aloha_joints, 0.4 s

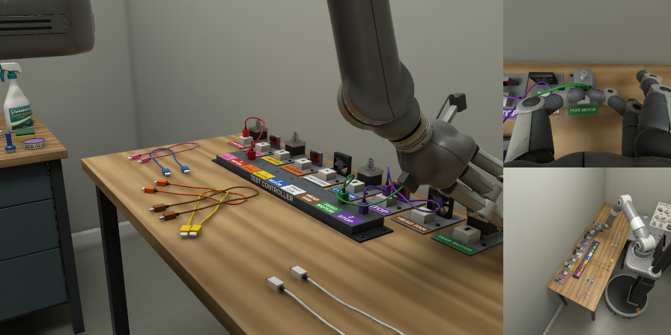R joints 49 65 9 101 -22 -37 94, 641 -378 80, 72 -18 -67, -18 -98 7, 4, tips 0 -17 159, 30 94 176, 0 11 161, -30 94 176. Torso joints 968. Base. Camera -84 -749 378, 57 76 -31, 80 -60 -1
[0.851, 1.135, 0.165, 1.768, -0.380, -0.647, 1.637, 0.03, 0.000, -0.017, 0.159, 0.030, 0.094, 0.176, 0.000, 0.011, 0.161, -0.030, 0.094, 0.176, 0.968, 0.000, 0.000, 0.000]

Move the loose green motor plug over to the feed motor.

[0.855, 1.144, 0.169, 1.762, -0.386, -0.652, 1.639, 0.00, 0.000, -0.004, 0.151, 0.030, 0.095, 0.176, 0.000, -0.009, 0.149, -0.030, 0.095, 0.176, 0.968, 0.000, 0.000, 0.000]
